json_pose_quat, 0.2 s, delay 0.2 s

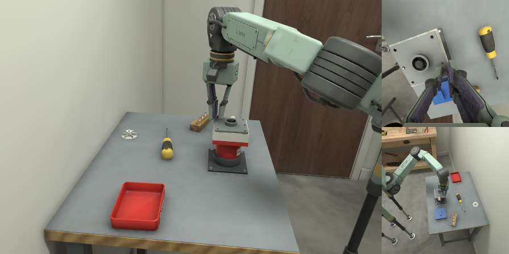R 642 -174 140, 0 1 -100, 88 -47 0, 11. Base. Camera 804 616 473, -10 -90 -43, -99 9 4
{"arm": {"position": [0.642, -0.174, 0.140], "rotation": [0.003, -0.858, -0.514, -0.003], "gripper": 0.011}, "base": [0.000, 0.000, 0.000]}

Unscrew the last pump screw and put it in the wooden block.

{"arm": {"position": [0.643, -0.174, 0.141], "rotation": [0.000, -0.876, -0.482, -0.004], "gripper": 0.015}}
